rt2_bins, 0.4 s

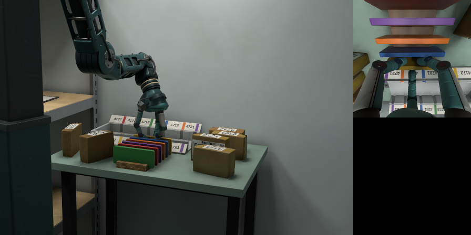R 447 14 60, 0 0 -100, 24 97 0, 28, tips 0 -22 153, 19 11 152, -19 11 152. Base. Camera -704 -906 455, 79 57 -22, 59 -81 2

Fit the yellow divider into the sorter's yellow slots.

0 128 128 128 128 128 128 236 128 137 128 121 124 128 135 124 128 128 128 128
